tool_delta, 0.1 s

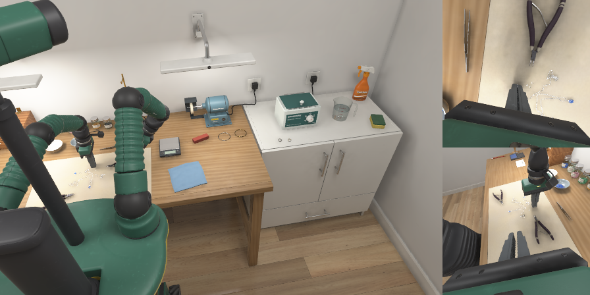R -441 940 1036, -66 74 -11, -16 0 99, 8. L -672 1090 1116, -3 100 0, 17 0 -99, 1. Base. Camera 1103, -2 66 75, 100 3 0

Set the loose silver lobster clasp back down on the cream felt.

R500500500500500500501 L500500500500500500499 B500500500
